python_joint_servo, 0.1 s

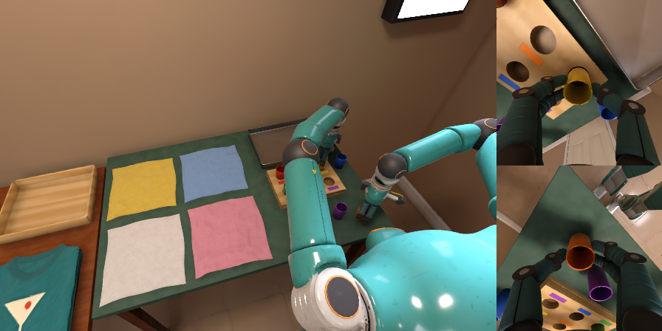R joints 97 57 -77 133 87 -84 -39, 331 -106 899, 1 0 -100, -72 70 -1, 33, tips 0 -25 145, 12 25 147, -12 24 146. L joints 116 17 -95 48 -69 81 8, 571 -56 928, -1 0 -100, 72 -70 -1, 32, tips 0 24 145, 12 -25 146, -12 -24 147. Torso joints 449. Base. Camera -32 399 1685, 64 -16 -75, -26 -97 -1
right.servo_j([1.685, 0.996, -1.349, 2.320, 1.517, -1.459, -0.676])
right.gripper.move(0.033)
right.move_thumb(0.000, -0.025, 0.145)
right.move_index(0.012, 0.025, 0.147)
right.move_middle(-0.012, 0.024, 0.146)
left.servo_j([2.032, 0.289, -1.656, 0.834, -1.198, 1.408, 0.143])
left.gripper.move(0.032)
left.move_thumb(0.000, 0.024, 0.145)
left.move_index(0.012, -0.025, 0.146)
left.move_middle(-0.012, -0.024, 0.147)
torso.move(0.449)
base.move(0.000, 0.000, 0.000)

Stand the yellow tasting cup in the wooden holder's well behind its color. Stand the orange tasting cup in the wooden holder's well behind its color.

right.gripper.move(0.018)
right.move_thumb(0.000, -0.017, 0.143)
right.move_index(0.012, 0.019, 0.145)
right.move_middle(-0.012, 0.019, 0.145)
left.servo_j([2.031, 0.289, -1.656, 0.834, -1.199, 1.406, 0.144])
left.gripper.move(0.017)
left.move_thumb(0.000, 0.015, 0.143)
left.move_index(0.012, -0.019, 0.145)
left.move_middle(-0.012, -0.018, 0.145)
